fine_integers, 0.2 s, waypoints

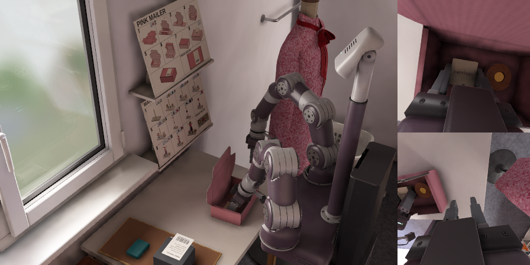R 403 -322 874, 0 10 -99, 13 -99 -10, 30. L 384 -84 775, 43 5 -90, 11 -99 0, 54. Base. Camera -304 1244 2151, 45 -70 -55, -84 -54 0
40276,-32194,87407,-30341,-1935,-33,2999,38381,-8375,77523,-30351,-1653,-6915,5394,0,0,0

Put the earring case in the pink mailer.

40258,-32179,87418,-30340,-1936,-28,3000,38356,-8390,77368,-30364,-1560,-6891,6894,-13,6,2
